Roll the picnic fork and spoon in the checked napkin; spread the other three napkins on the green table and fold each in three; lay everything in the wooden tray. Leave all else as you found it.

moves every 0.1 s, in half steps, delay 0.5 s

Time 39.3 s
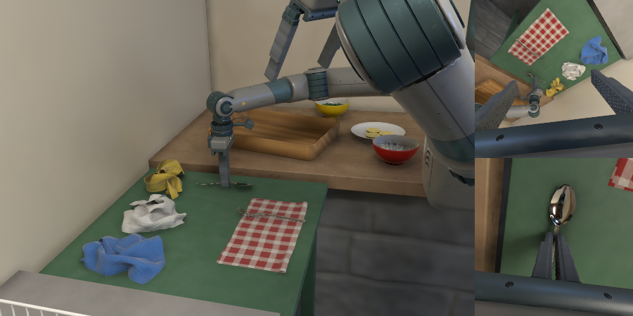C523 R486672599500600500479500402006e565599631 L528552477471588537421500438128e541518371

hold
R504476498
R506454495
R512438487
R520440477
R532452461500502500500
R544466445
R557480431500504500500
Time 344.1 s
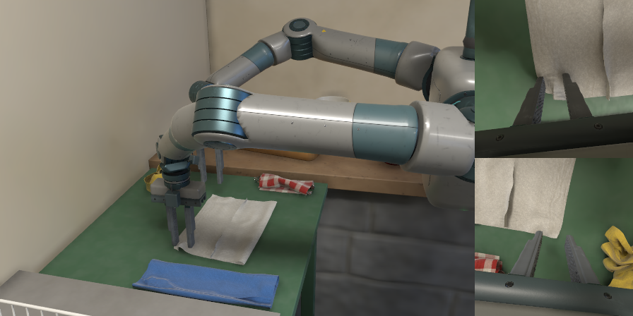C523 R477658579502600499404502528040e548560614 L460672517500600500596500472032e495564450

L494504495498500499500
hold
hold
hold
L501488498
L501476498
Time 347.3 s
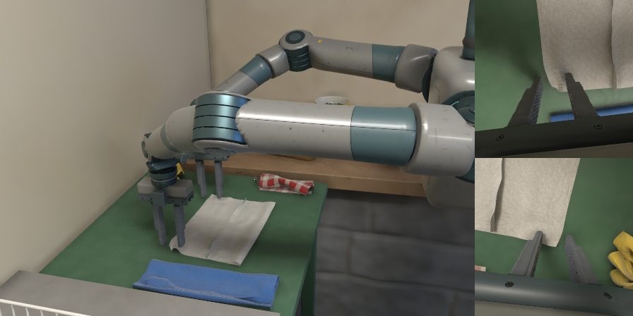C523 R476671580502600499404502528040e546569613 L454671516502600499596498471041e494568451

R503500500 L503502500
L503504500
R504502498 L504506498
L502506497
R501500498 L502506497
R501500498
R501502498
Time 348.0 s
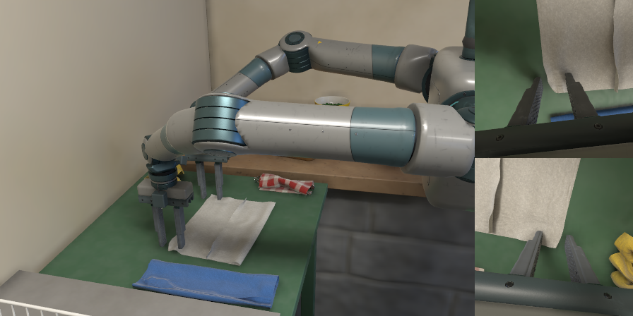C523 R476672580502600499404502528040e546569613 L453672516502600499596498471041e494568451

R501502498
hold
hold
R501502498500500500460 L501506498500500500460
L501504498
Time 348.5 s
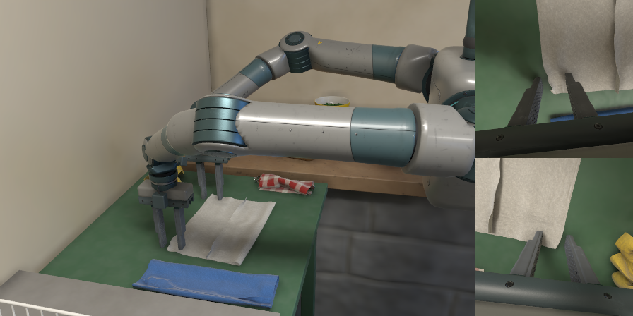C523 R476672580502600499404502528040e546569613 L454672516502600499596498471041e494568451

L501504498
hold
hold
hold
R502502501
hold
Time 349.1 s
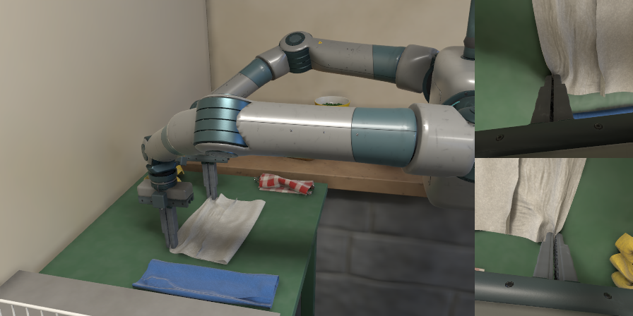C523 R476672580502600499404502528002e546570612 L454672516502600499596498471002e494569451

hold
hold
L503504500
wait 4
R503504500
hold
hold
R506492499504500505500 L507492498501500506500
R511478498504502511500 L512480497503500510500
R515466496505502514500 L516468495505500514500
R519458494505502516500 L519458492506500515500
R519456494505500516500 L519456492506500515500
R520460493505500516500 L519460492505500516500e502470471
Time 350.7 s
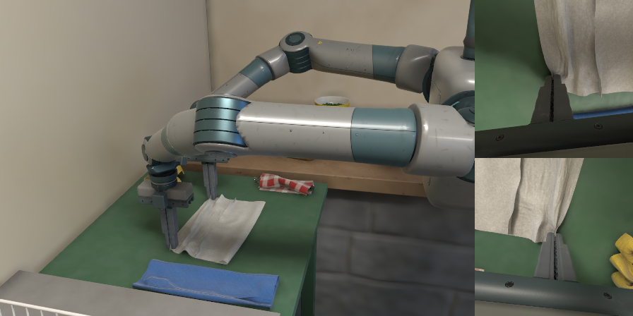C523 R477672580502600499404502528002e546569613 L454672516501600499596499471002e494568451

R523462492505500516500 L522466491505500516500e502476464
R531464488505500516500 L528466489504500518500e503476462
R538464486507500518500 L535466487506500519500e504478455
R542466484506500519500e529474524 L538466486506500519500e503486457
R546470482506500519500e530492530 L542472484507500520500e503488460
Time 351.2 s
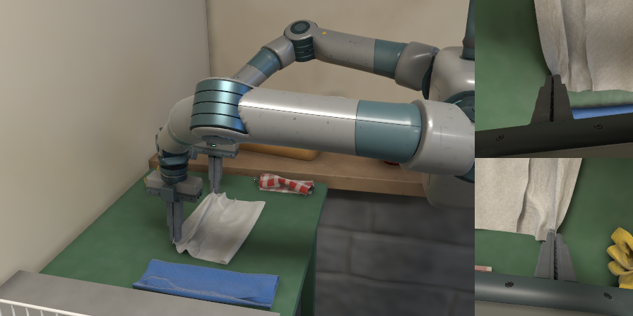C523 R479665579491600503405491528002e550562617 L457666515492600503595509471002e495560445

R547478481506500519500e527502530 L542478484507500520500e505484466
R549482482506500519500e523498522 L545484484506500519500e505480476
R549486482506500519500 L545488484506500519500e506480482
R549490482506500519500 L546492482506500519500
R550498483507500520500 L546498482506500519500
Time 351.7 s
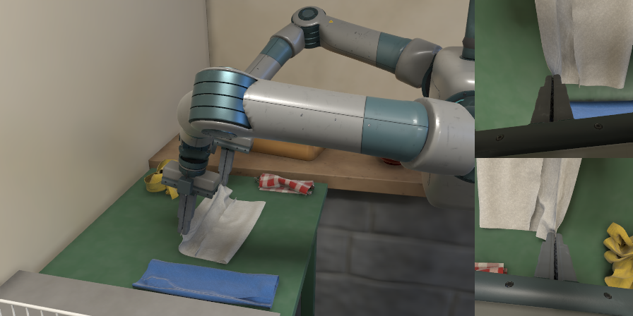C523 R487658576477597507407476528002e558553623 L463658512477597507593524472002e496553434

R550504483507500520500 L546502482506500519500
R552508481507500520500 L545504484506500519500
R546512482506500519500 L542510484506500519500
R543516483506500519500 L540516483506500519500e490546490
R542522484506500519500 L539520485506500519500e487564488
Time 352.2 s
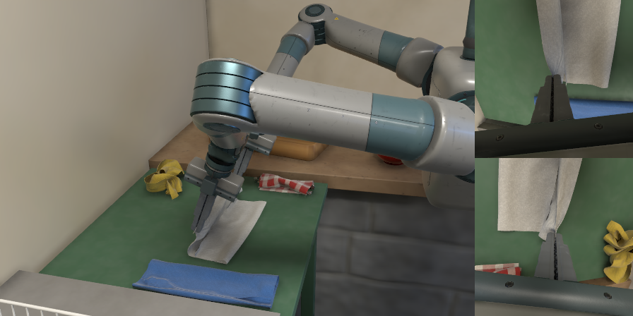C523 R496655573464593511411463527002e562552627 L472656509464593511589538473002e497549430

R539524485507500520500e489562502 L535522487507500520500e487572490
R535530487507500520500e489582504 L531528488507500520500e490570503
R530536487507500520500e489590502 L526534489506498522500e488566509
R526540489506500519500e489586494 L523538490506498522500e490566517
R523540490506500519500 L522538491506500519500
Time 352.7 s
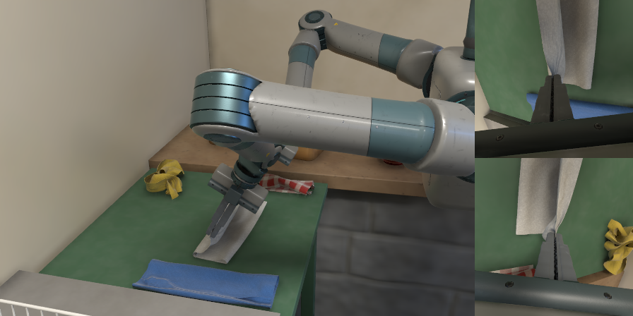C523 R506658569450585515418448524002e562559629 L481659506450586515582552475002e496555427

R516528492 L516526492505500514500
hold
R504502498502500504500 L504502498500500503500
hold
hold
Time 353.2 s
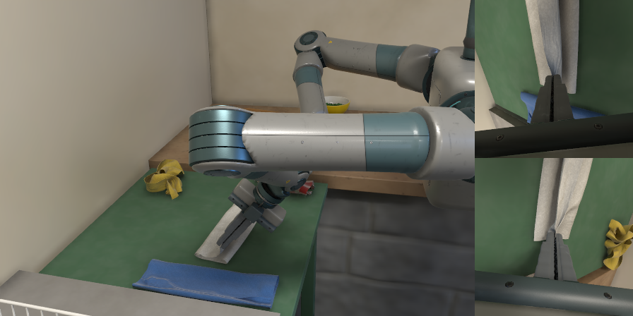C523 R512666567439577519426436522002e560575629 L486666504438576518573564478002e494569428

hold
hold
R501494498500500500512 L501494498500500500512
R500492500 L500492497
R500490500
